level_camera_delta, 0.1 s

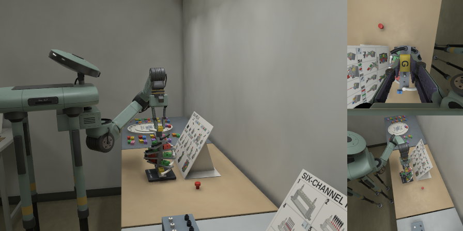R -75 347 1466, 3 99 -14, -98 0 -21, 23. Base. Camera 1478, 0 20 98, 100 2 0

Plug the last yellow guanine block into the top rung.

R499511501499502499477
